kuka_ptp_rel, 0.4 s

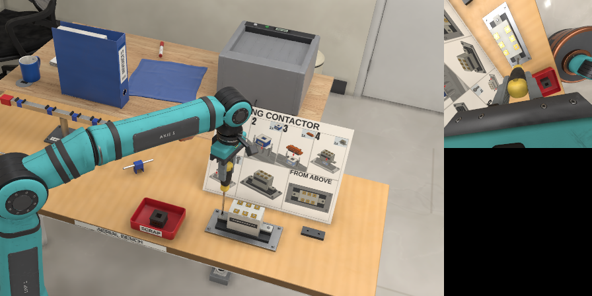R joints 37 1 88 0 91 -118, 545 -360 211, 0 0 -100, -99 15 0, 31. Camera -531 -771 1230, 72 29 -63, 41 -91 6

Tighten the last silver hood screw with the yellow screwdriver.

PTP_REL {A1 0.04, A2 -0.20, A3 0.22, A4 0.16, A5 -0.10, A6 47.94}
GRIP(21.6)
